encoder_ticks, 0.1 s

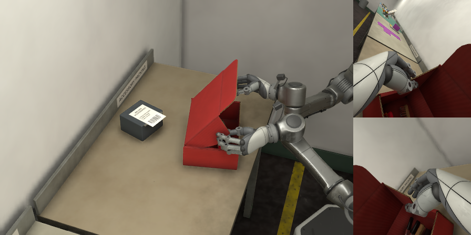R joints 7 17 -41 110 -56 -70 157, 607 -157 943, 93 31 -19, 31 -95 -3, 24, tips 15 31 134, 25 71 135, 7 71 135, -12 71 131. L joints 13 14 -45 103 -57 -73 160, 629 107 944, 93 -32 -18, -32 -95 3, 0, tips 17 -43 134, 25 -57 135, 6 -58 135, -12 -55 130. Torso joints 744. Base. Camera 654 1302 1979, 8 -77 -63, -99 -11 1
2129,2241,1581,3295,1406,1254,3837,24,15,31,134,25,71,135,7,71,135,-12,71,131,2200,2203,1531,3223,1400,1212,3866,0,17,-43,134,25,-57,135,6,-58,135,-12,-55,130,744,0,0,2048

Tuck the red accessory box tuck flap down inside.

2084,2295,1565,3389,1423,1243,3782,27,15,27,134,25,73,135,7,73,135,-12,74,131,2201,2204,1531,3222,1406,1214,3863,0,18,-70,122,23,-46,130,6,-47,130,-11,-54,129,744,0,0,2048
